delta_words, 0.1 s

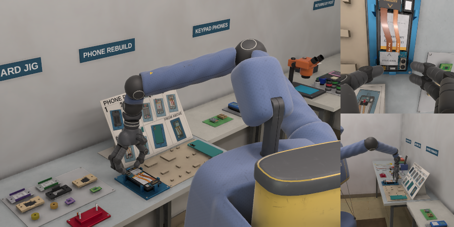R -160 893 1509, -8 99 -8, -72 -12 -68, 57, tips 0 -41 165, 15 38 167, -15 38 166. Base. Camera 935, 0 40 92, 100 -1 0

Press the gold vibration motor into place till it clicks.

R left 1 up 1 near 1 tipaway 0 close 1t500501501i500500500m500500500 B500500500
